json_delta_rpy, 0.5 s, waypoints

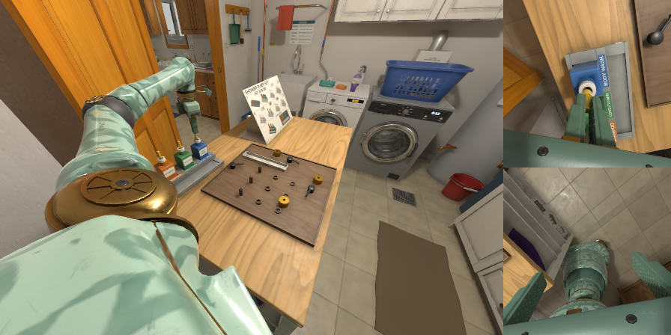R 432 -115 260, 0 0 -100, 0 -100 0, 110. L 303 729 171, -1 1 -100, -8 -100 -1, 7. Base. Head 55 39. Camera 129 70 490, 45 63 -63, 82 -57 0

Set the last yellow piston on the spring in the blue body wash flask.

{"left": {"position": {"x": 0.3, "y": -0.5, "z": -16.6}, "grip": 0.04}, "base": {"forward": 0.0, "left": 0.1, "turn_left": 0.0}}
